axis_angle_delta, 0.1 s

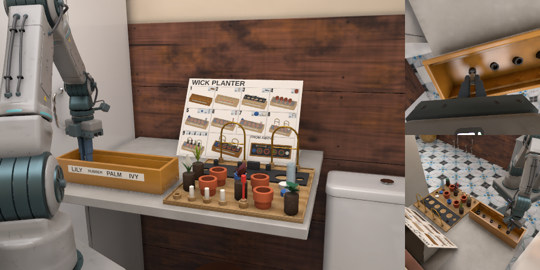R 404 375 68, -1 0 -100, 21 -98 0, 11. Camera -190 -641 427, 72 65 -25, 67 -75 -2

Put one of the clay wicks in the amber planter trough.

position: 0.1 0.0 -0.4; rotation: -0.16 -0.69 0.71 0.7; gripper: 0.0
